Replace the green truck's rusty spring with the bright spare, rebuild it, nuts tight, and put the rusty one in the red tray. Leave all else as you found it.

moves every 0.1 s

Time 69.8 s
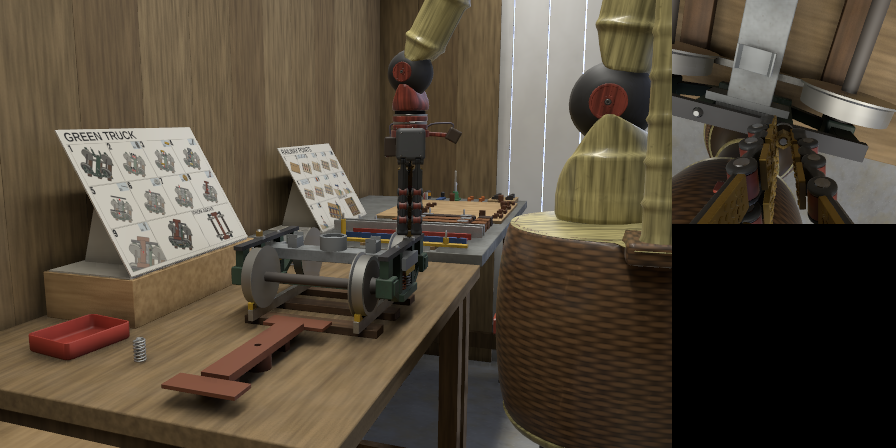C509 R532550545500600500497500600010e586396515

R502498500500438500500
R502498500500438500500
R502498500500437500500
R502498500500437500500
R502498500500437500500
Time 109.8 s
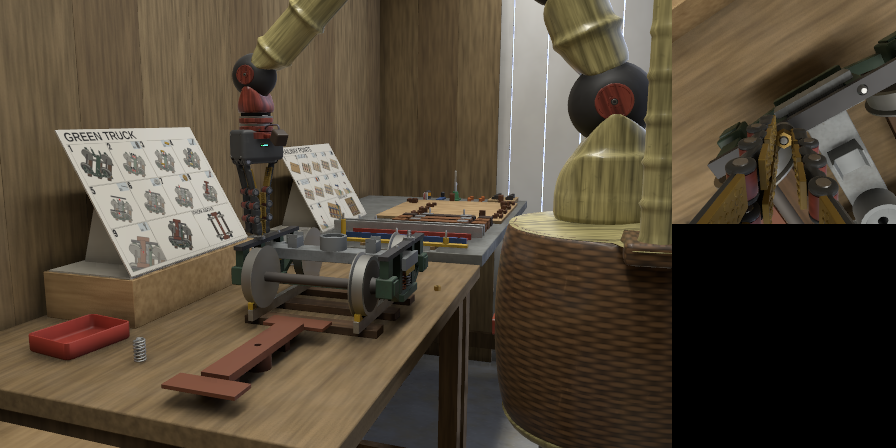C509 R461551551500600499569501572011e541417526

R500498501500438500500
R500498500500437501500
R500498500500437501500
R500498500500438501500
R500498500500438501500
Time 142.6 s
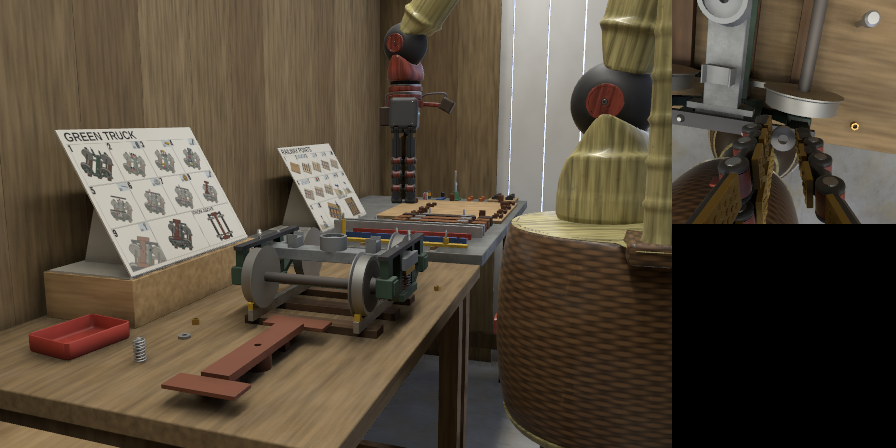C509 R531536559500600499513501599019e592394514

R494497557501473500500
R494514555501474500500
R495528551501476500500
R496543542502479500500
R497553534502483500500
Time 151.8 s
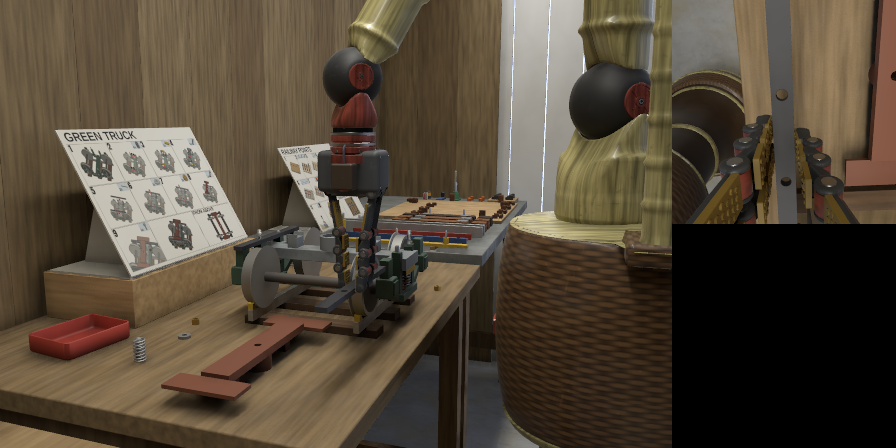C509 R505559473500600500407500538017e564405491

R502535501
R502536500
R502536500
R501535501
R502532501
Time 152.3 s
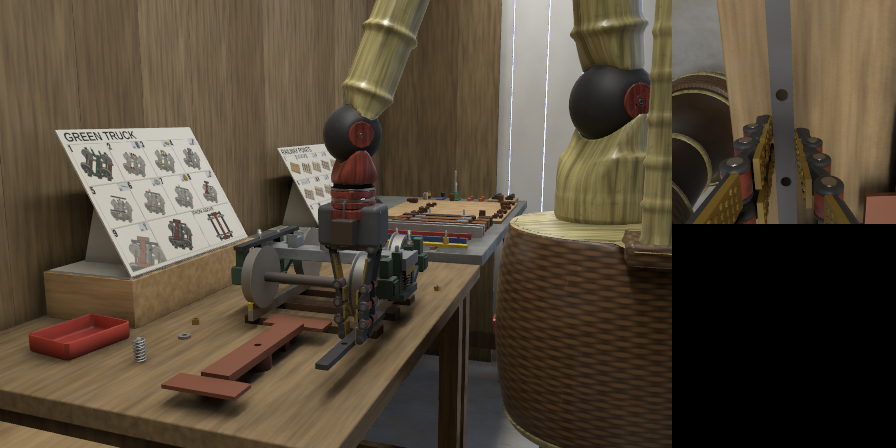C509 R505578473500600500407500538017e551416487

R501528501
R502522501
R501514501
R502505501
R502500500
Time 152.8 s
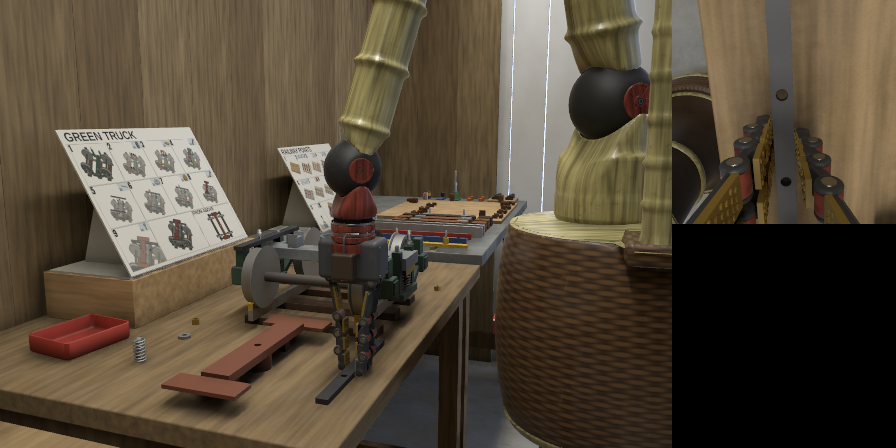C509 R505588473500600500407500538017e545423485

hold
hold
hold
R501501501500500500514
hold
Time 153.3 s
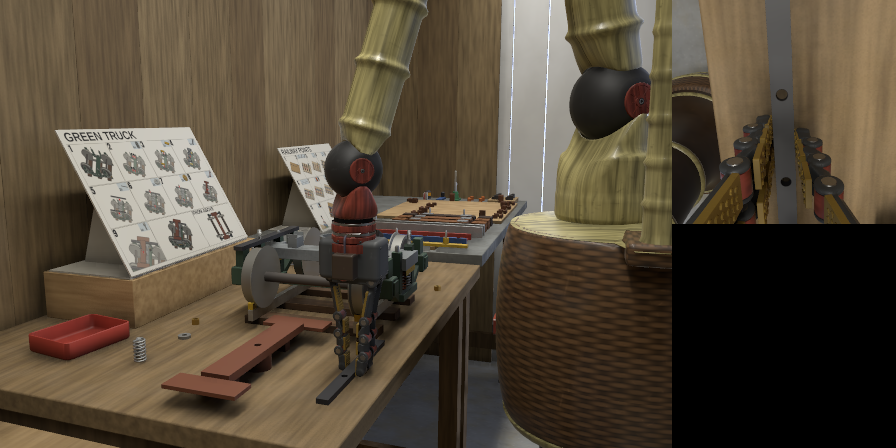C509 R505588473500600500407500537017e545423485

hold
hold
hold
hold
hold
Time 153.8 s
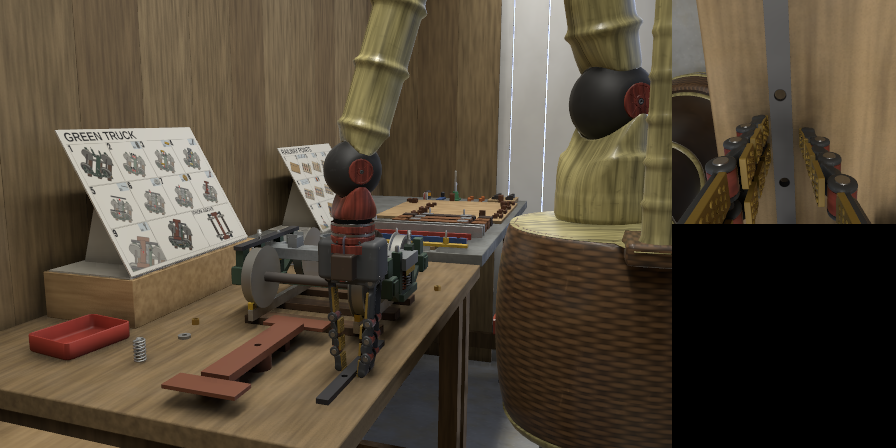C509 R504589473500600500407500537030e544423485

hold
hold
hold
R502485501
R502468502
R498448506
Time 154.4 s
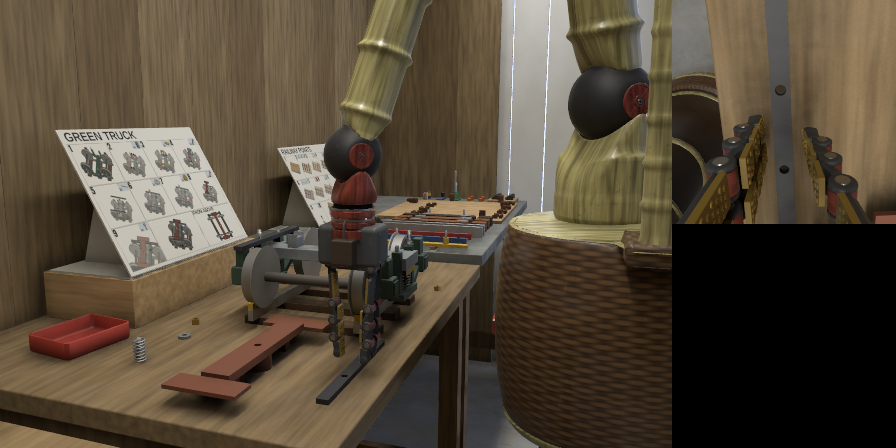C509 R504581473500600500407500537031e548419486

R496439513
R490436523
R486440533
R481447543
R478455550
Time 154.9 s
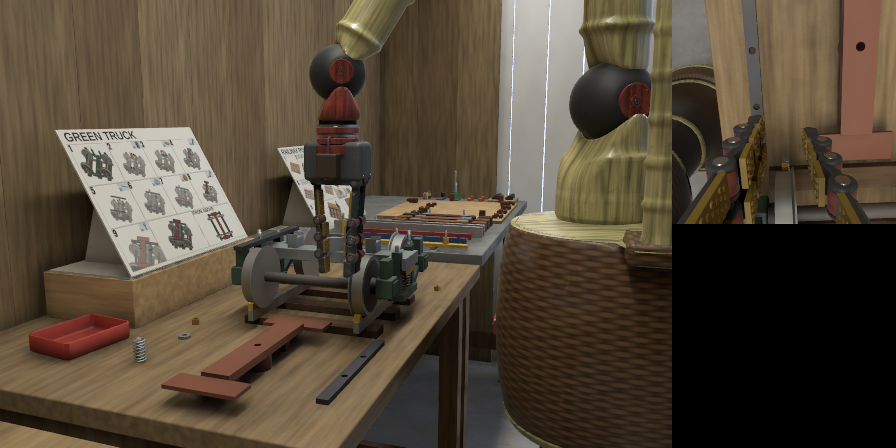C509 R498553488499600499407500537031e565403497

R475464555
R474470559
R473477562
R472482564
R472489564
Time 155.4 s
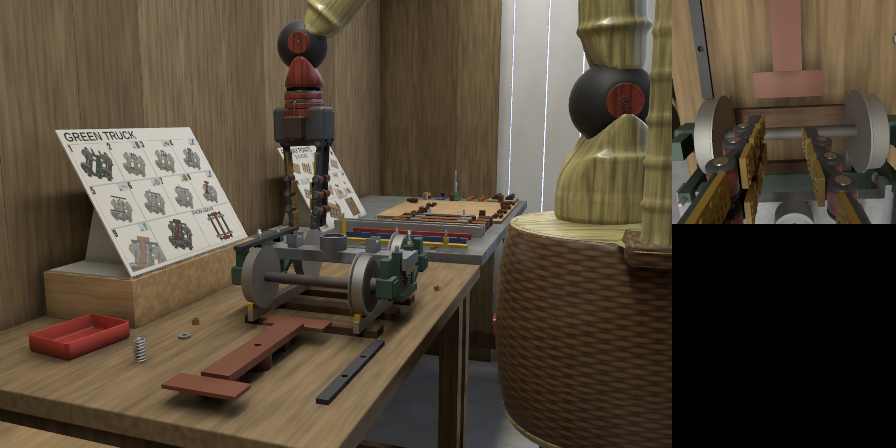C509 R484541518500600499407500537031e563402508

R472493565
R472498565
R471502565
R472509563
R475514559
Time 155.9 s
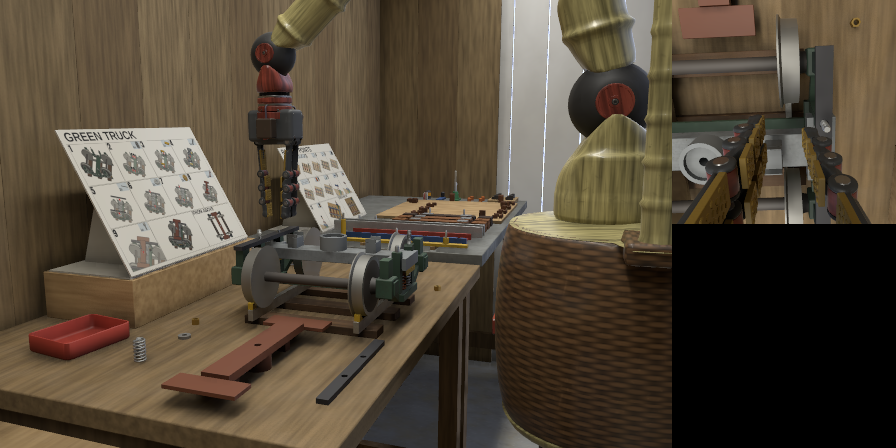C509 R469543549500600499407501537031e551409522

R481518546
R488518531
R496513515
hold
hold
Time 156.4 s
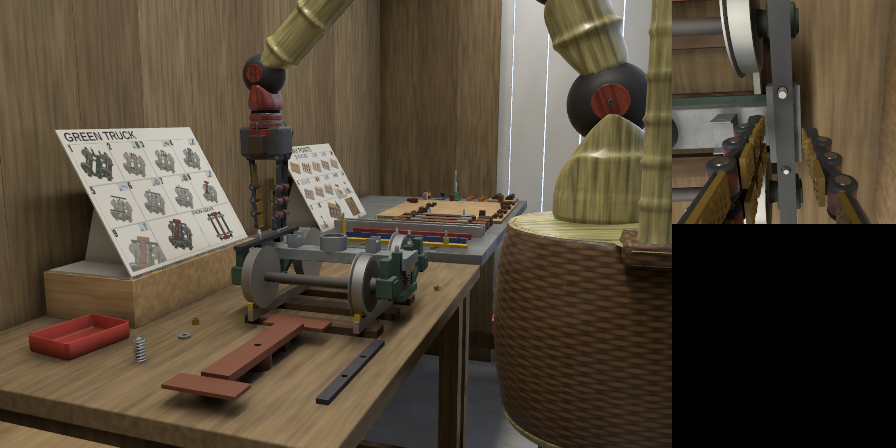C509 R465549560500600499407500537031e543416529

R501498500
hold
hold
hold
R500498501
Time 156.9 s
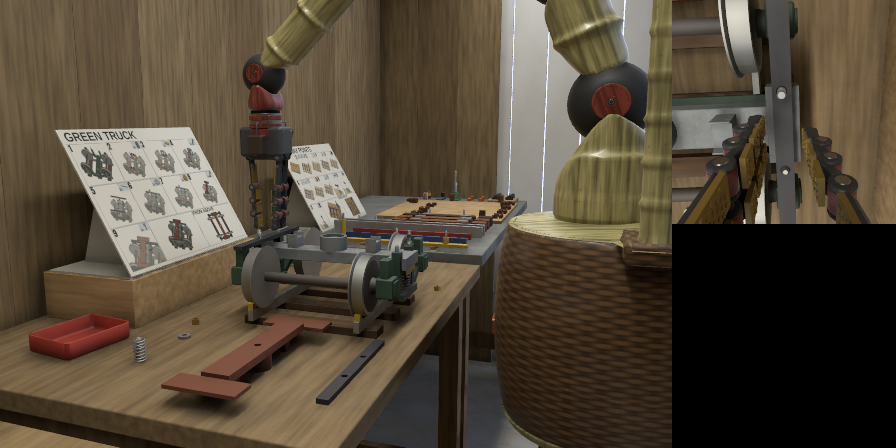C509 R464549560500600500407500537031e543416529

hold
hold
hold
R502504500
R503510500
R503513500
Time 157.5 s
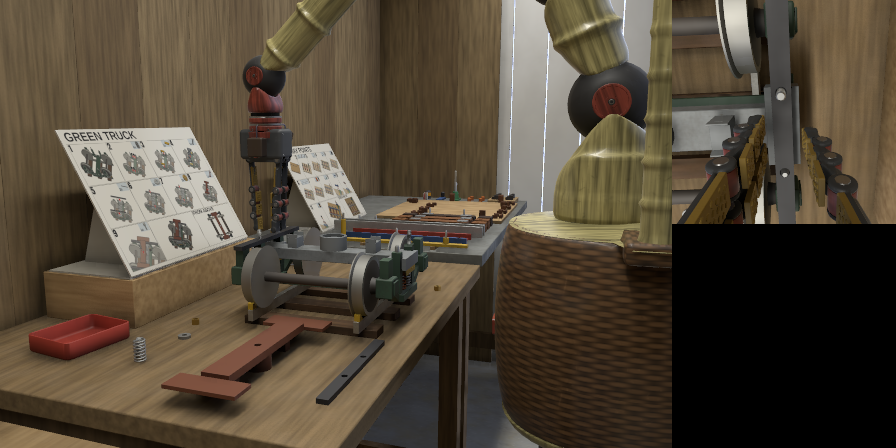C509 R464551560500600500407500537031e542417530

R502510501
R501505501
hold
hold
R502498500500500500478
hold
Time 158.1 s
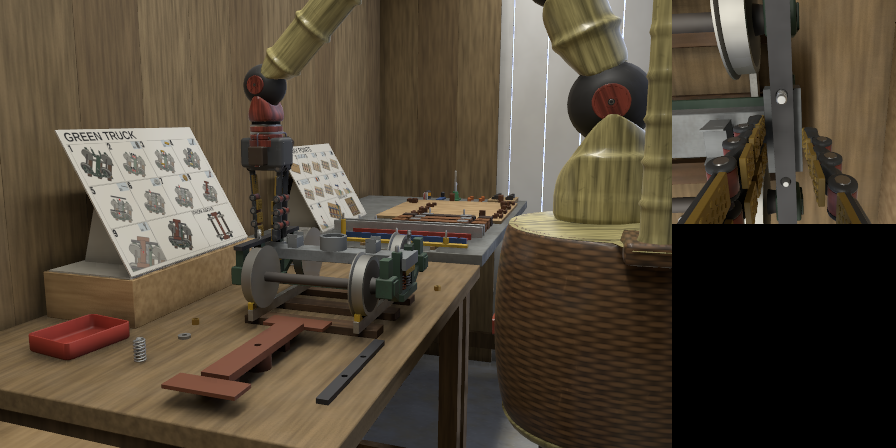C509 R465555560500600500407500537031e541419530

R501499500
hold
hold
hold
hold
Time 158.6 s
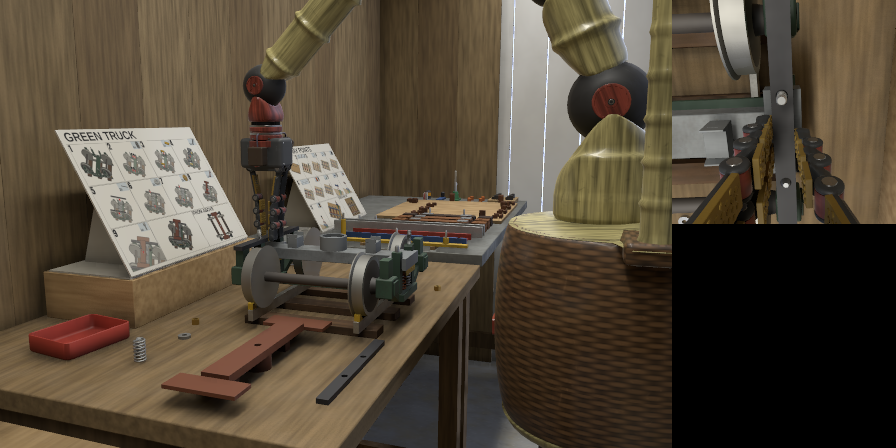C509 R464555560500600500407500537018e541419530

hold
hold
hold
hold
hold
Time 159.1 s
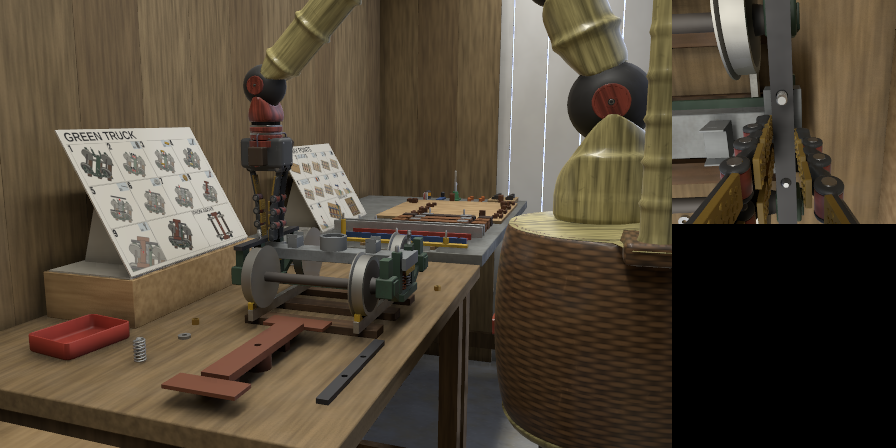C509 R464555560500600500407500537017e541419530

R501497500
R501491500
R501483501
R501476501
R502475501
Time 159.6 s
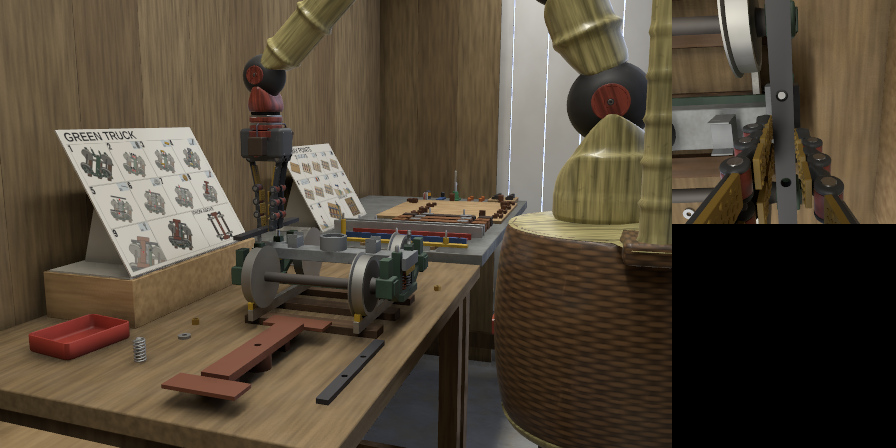C509 R464549560500600500407500537017e543416529

R502482500
hold
hold
hold
hold
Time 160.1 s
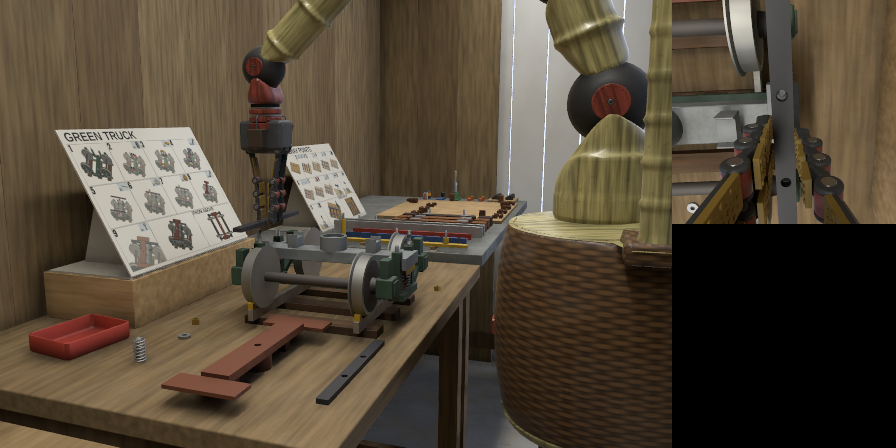C509 R464546560500600500407500537017e545415529

hold
hold
R502496500
hold
R502497500
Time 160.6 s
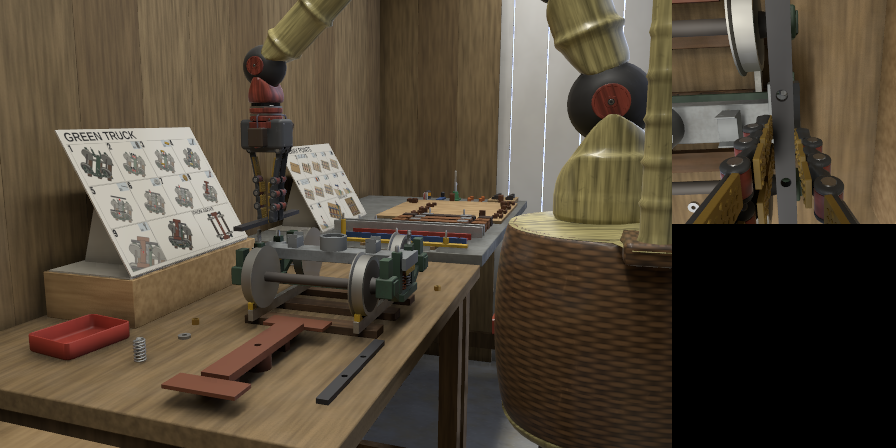C509 R465546560500600500407500537017e545415529

hold
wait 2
R494492506
R485489511
R476500517
R472519520
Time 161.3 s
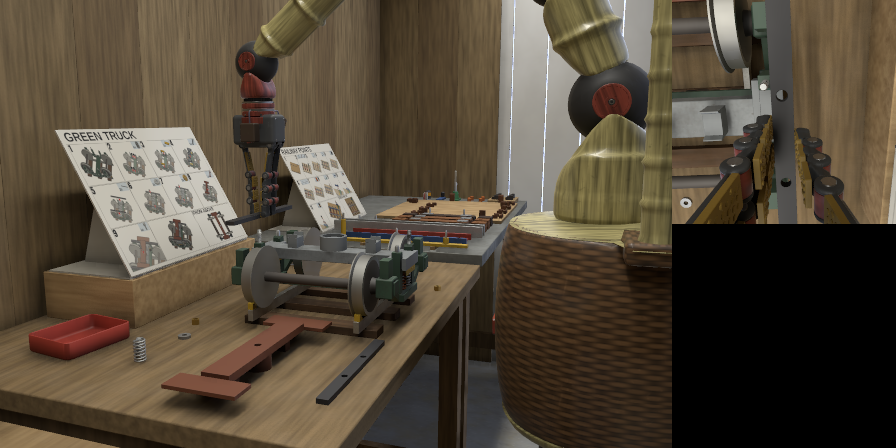C509 R459544564500600500407500537017e541417531

R471536520
R474543519
R479547515
R483548513
R487550509
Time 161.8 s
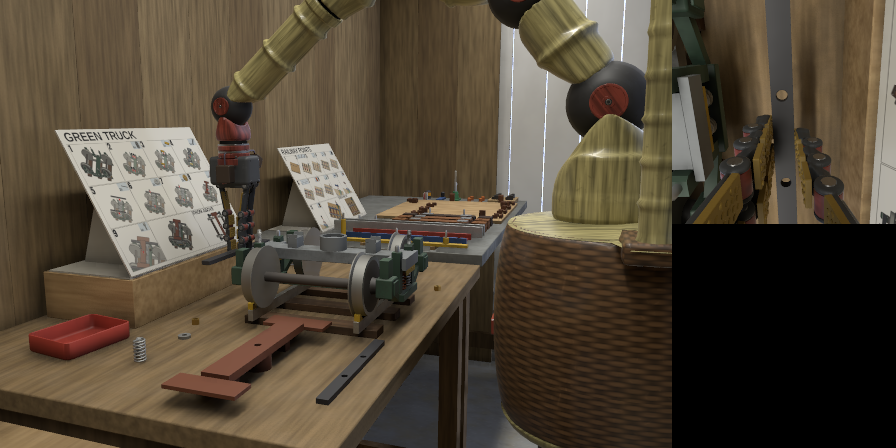C509 R446567573501600499407501537017e526437539

R491551507
R495543504
R499532502
R501519500
R502512499
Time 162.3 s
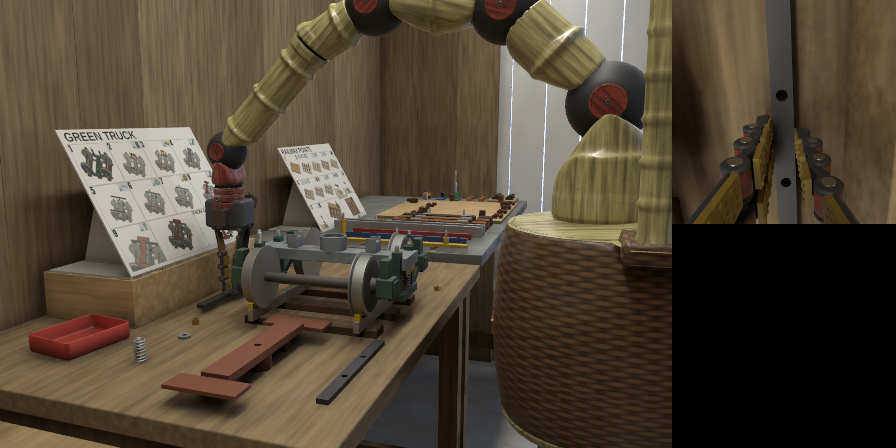C509 R443587575500600500407500537017e519451542

R501505500
hold
hold
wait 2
R502499500500500500515
hold
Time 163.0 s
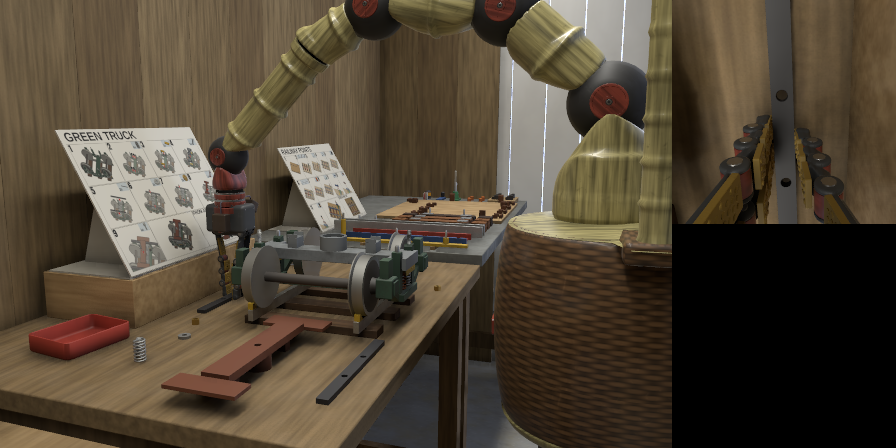C509 R443589575500600500407500537017e519452542

hold
hold
hold
hold
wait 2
R501482500
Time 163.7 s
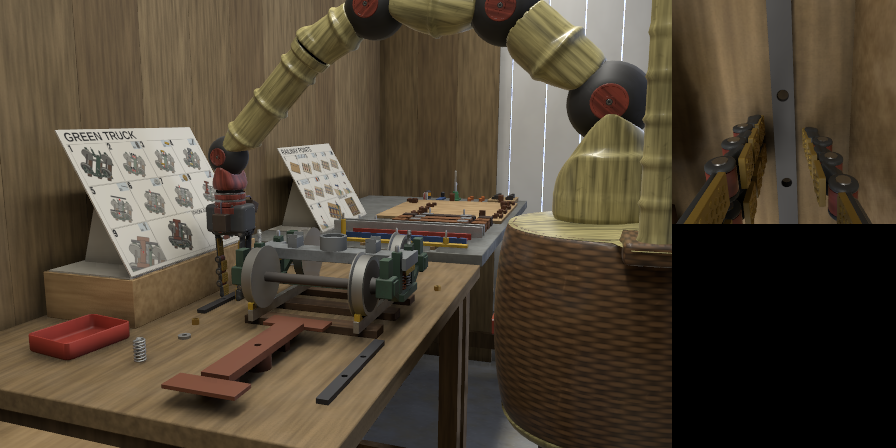C509 R443589575500600500407500537032e519452542

R501464499500500500536
R502442499500502500500
R507433497500504500500
R511427496500508500500
R518430493500513500500
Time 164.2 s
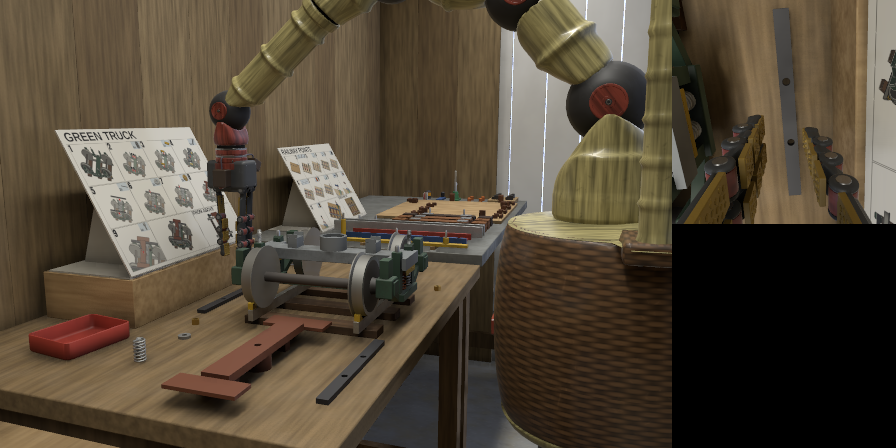C509 R445563574499600500410499543034e528434538

R525438489500520499500
R532447485499526499500
R540462481499533499500
R545475479499537499500
R548490477499539499500
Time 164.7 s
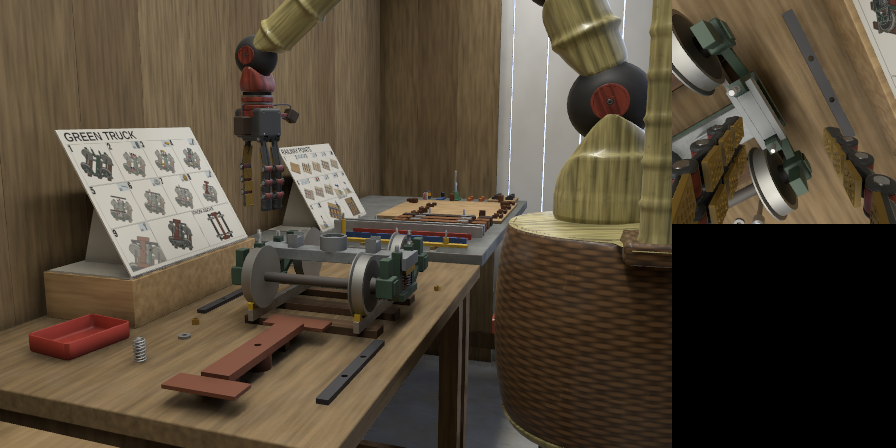C509 R462540565499600500439499579068e545414530

R548499477499539499500
R548508477499539499500
R547512478499539499500
R547514478499539499500
R545514479499537499500
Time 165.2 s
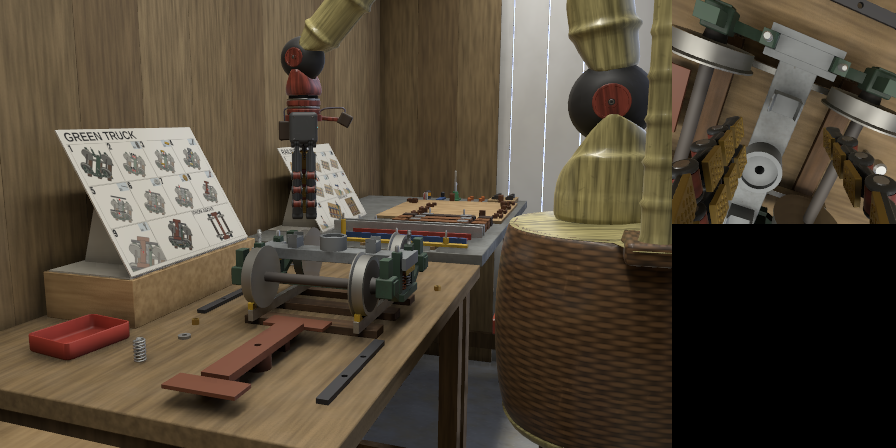C509 R485544554499600500504500600068e560405523

R538510482499531499500
R529506487499523499500
R516502493500513499500
hold
hold
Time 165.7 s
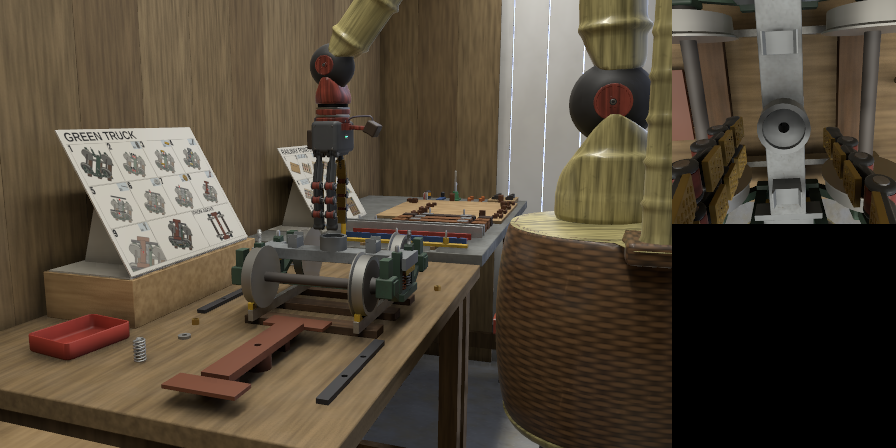C509 R497547548500600500538500593068e566403520

hold
hold
R502507500
R502516500
R502521500
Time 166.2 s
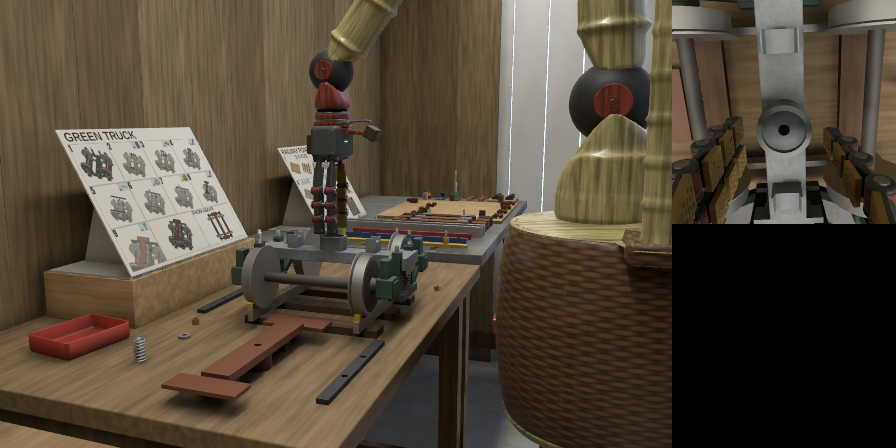C509 R497550548500600500537500593068e563404521

R501516501
R501508501
R502501500
R502498500
R502499500500500501470
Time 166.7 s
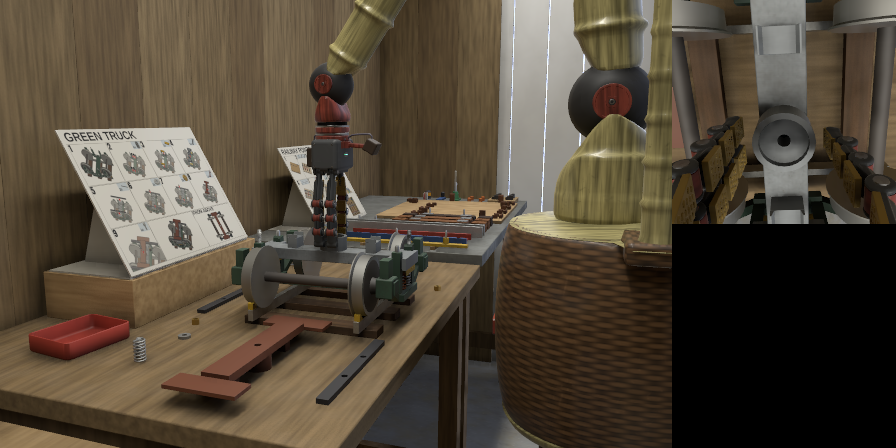C509 R497555548500600500537500593068e561406522

hold
hold
hold
hold
hold
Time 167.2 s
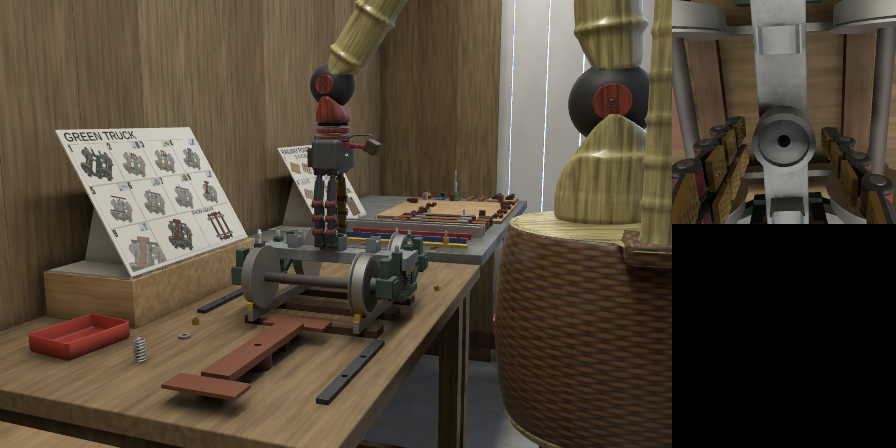C509 R497555548500600500537500593062e561406522

hold
hold
R501498500
hold
hold
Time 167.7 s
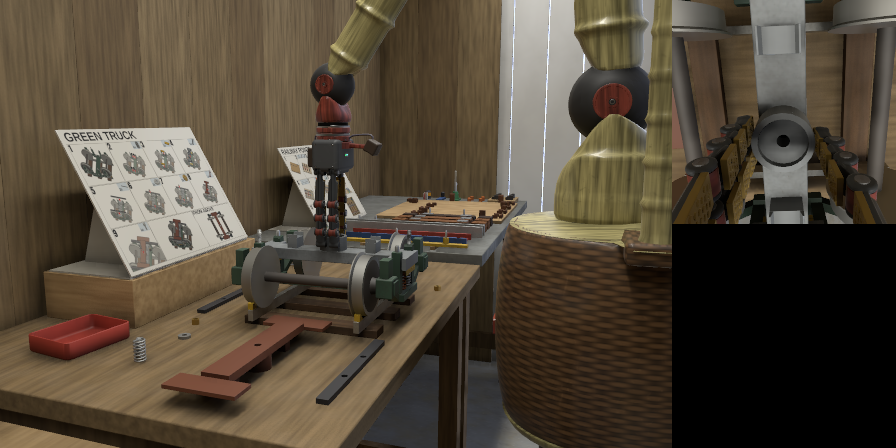C509 R497555548500600500537500593050e561406522

hold
R501497500
R501489500
R501480500
R500470501
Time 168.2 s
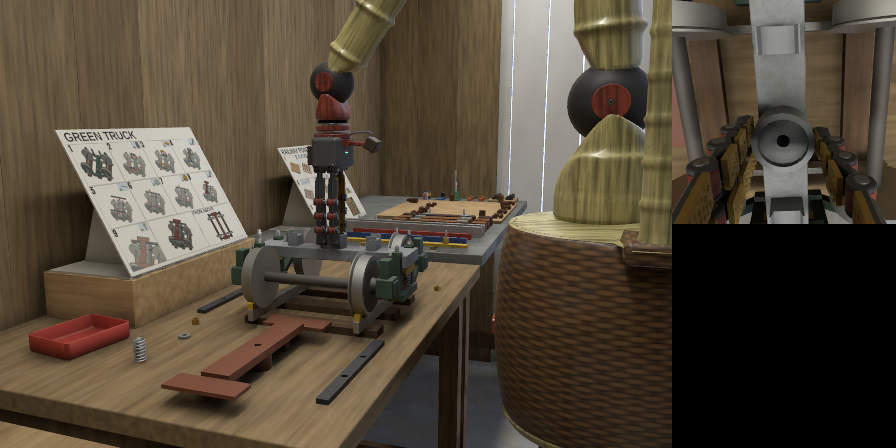C509 R497553548500600500538500593050e563405522

R501464501
R501473501
Re496495502
hold
R500496501
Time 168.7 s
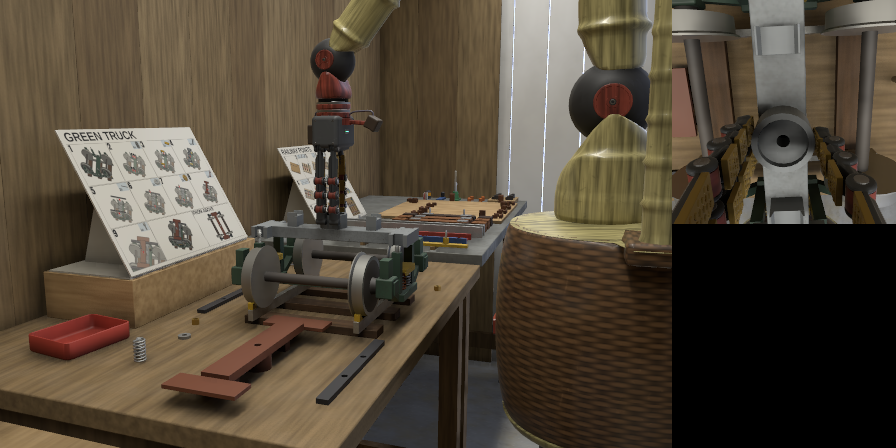C509 R497545548500600500537500593050e567401520

hold
R502486500
R502473501
R505464509
R510466523
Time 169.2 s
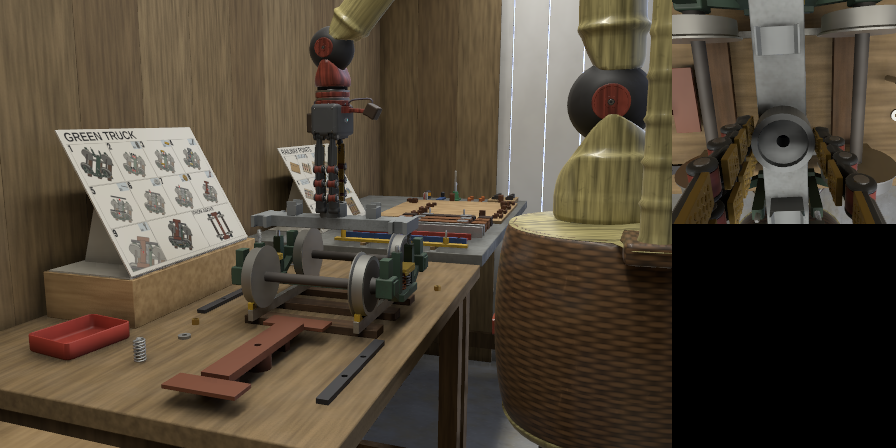C509 R497538549500600500537500593049e571399519

R516475539
R520487551
R523497556
R524504557
R524509556
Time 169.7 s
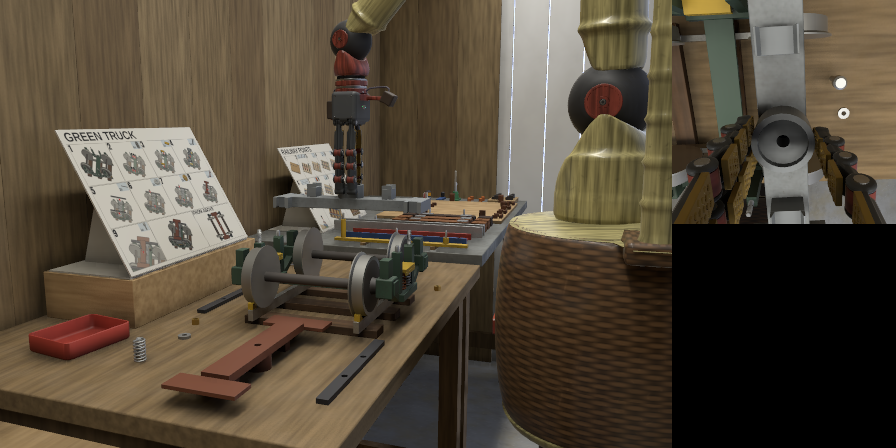C509 R507534573499600499537501593049e575398526

R523512555
R522516553
R522520552
R521524550
R521527548
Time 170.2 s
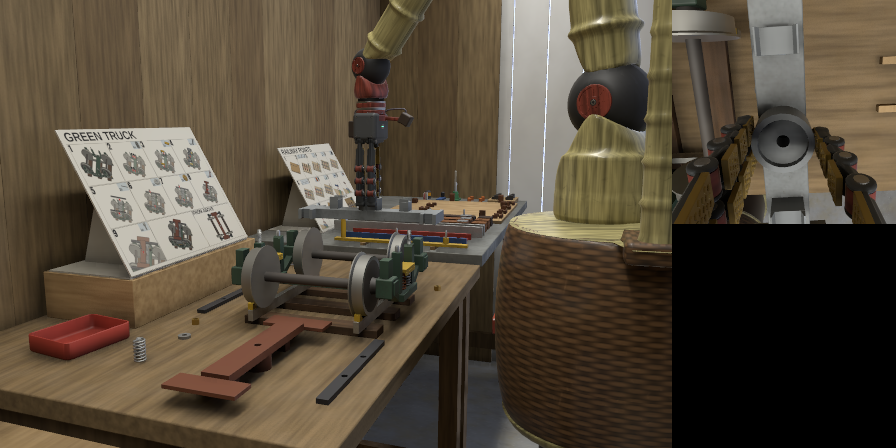C509 R518544600499600499537501593049e572405542

R520531545
R518536541
R515541535
R512547528
R508546518
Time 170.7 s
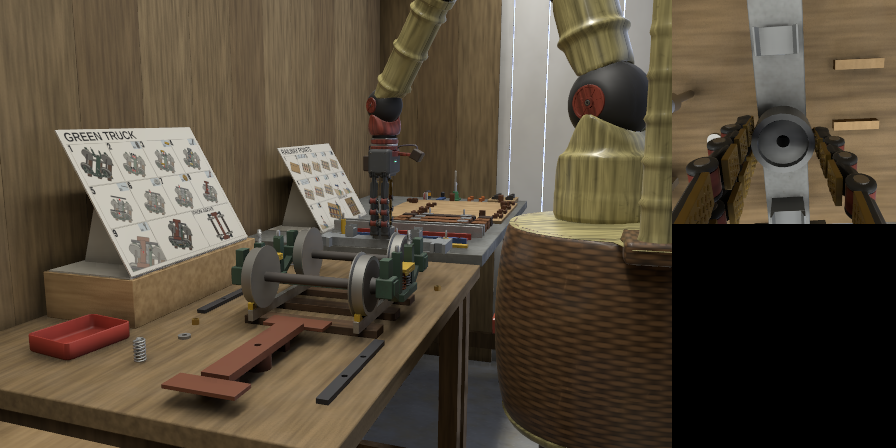C509 R526566620499600499537501593049e568419561

R504539508
R501527501
R500517498
R501508498500500500500
R500500499
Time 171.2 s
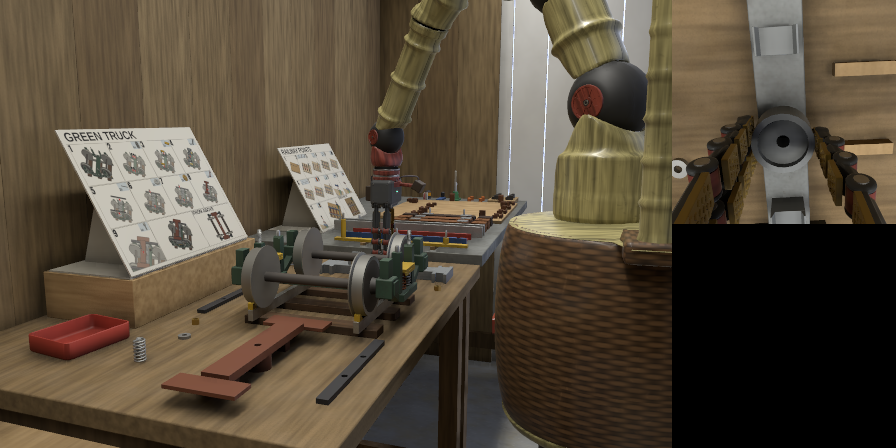C509 R527581622500600500538500593049e564428568

hold
hold
R500501498500500500518
hold
hold
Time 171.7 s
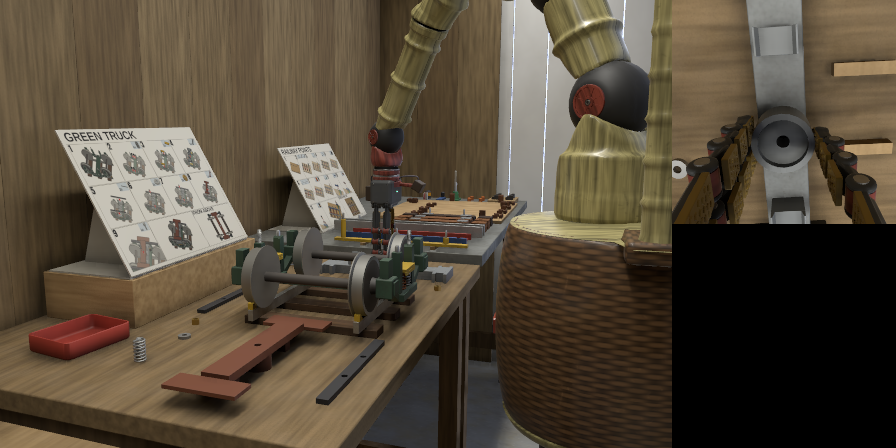C509 R527581622500600500538500593049e564429569

hold
hold
hold
hold
hold
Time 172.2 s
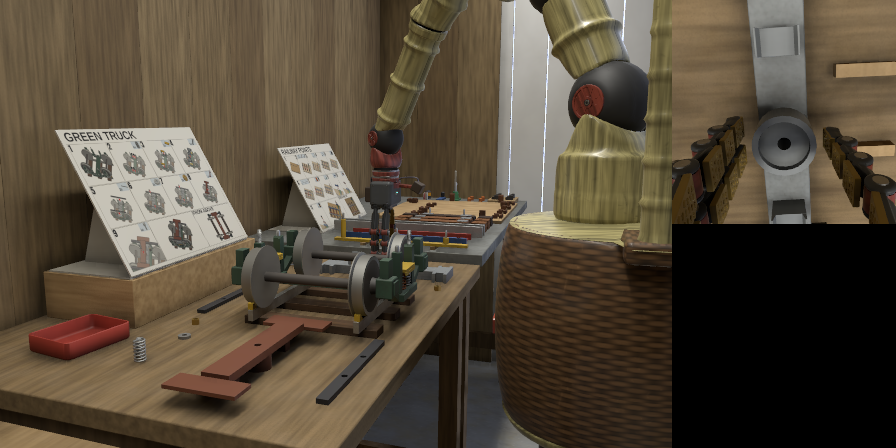C509 R527582622500600500538500593067e564429569

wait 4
R500498498
hold
hold
R500498499
hold
hold
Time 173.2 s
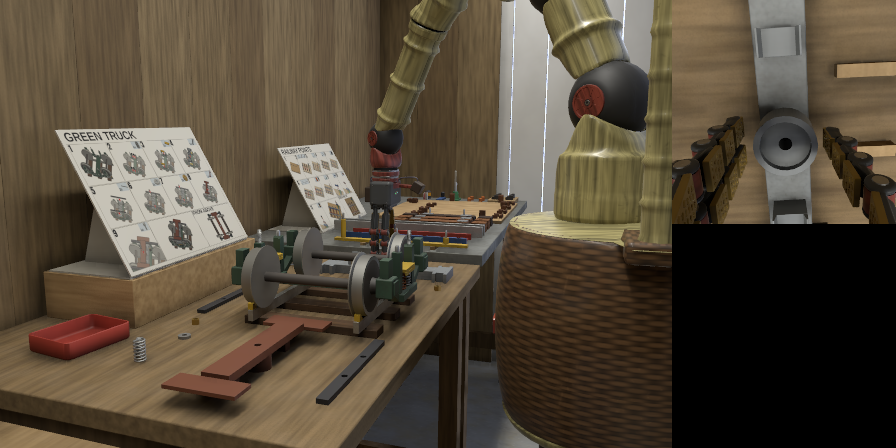C509 R527582622500600500538500593067e564429569

R501484498
R501469497500499500474
R500456491500496500500
R501455480500491500500
R501456465500483500500
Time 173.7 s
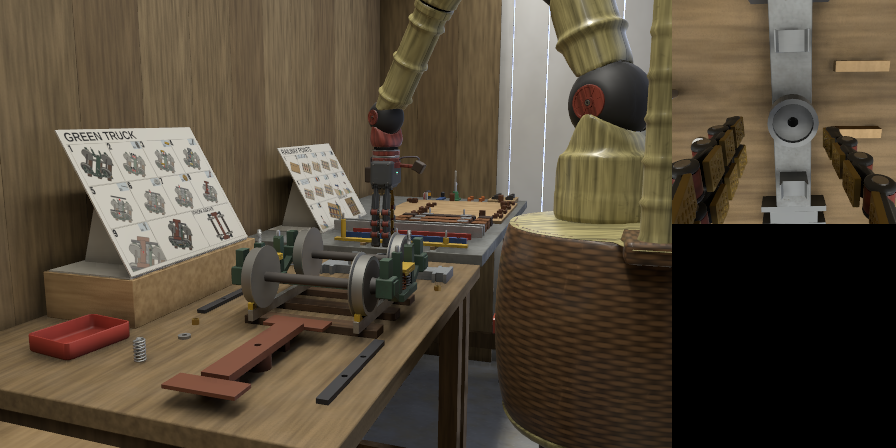C509 R527567619500600500532500595067e568419561

R502459453499476500500
R503464445499472499500
R503469443499471499500
R502473442499470500500
R502476441499470500500
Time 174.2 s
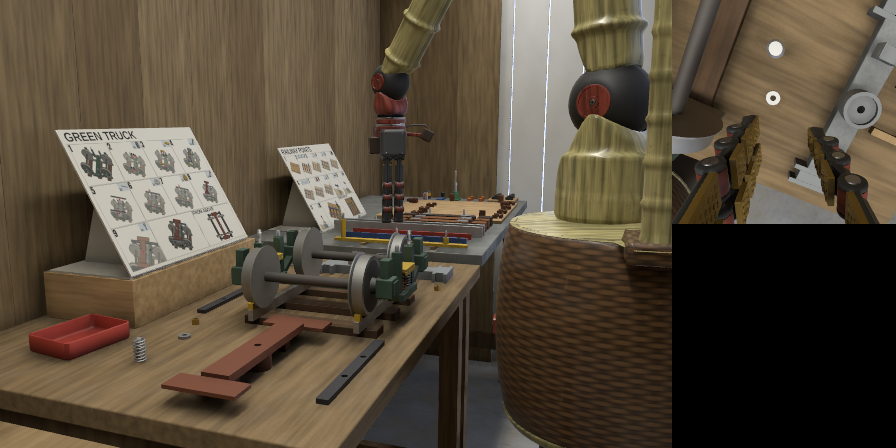C509 R528550593500600501486499599041e576404539

R502479440499469500500
R503481439499469500500
R502484439499468500500
R503487439499468500500
R502493439499468500500
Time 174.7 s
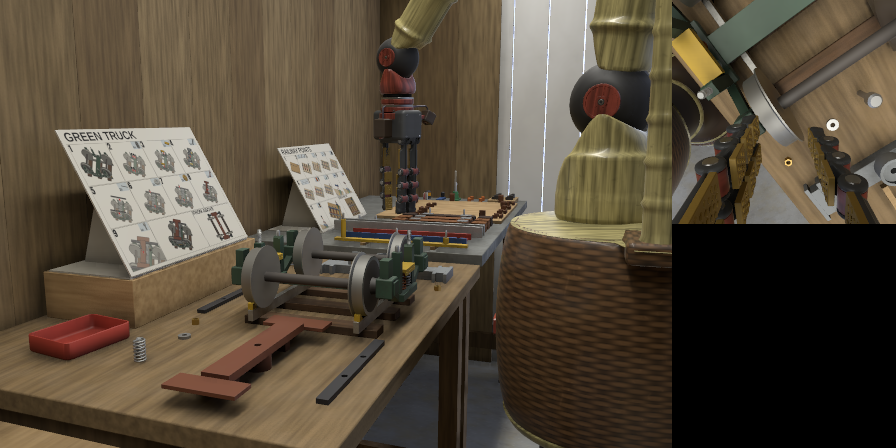C509 R528542562500600501437499577041e586396519

R502498440498468500500
R502508443498470499500
R503517450498473500500
R502526465499482500500
R502528482499490500500
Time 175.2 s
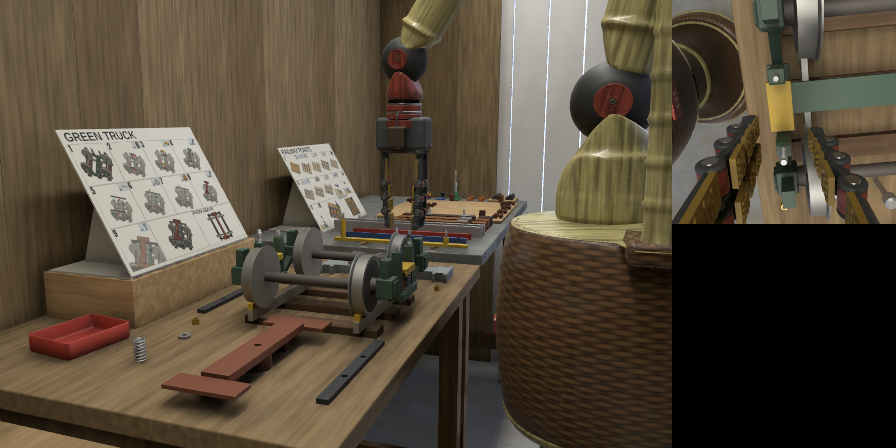C509 R529547536500600501408499540041e588395511

R501519494
hold
R501499500
R502498500499500501500
R502499500
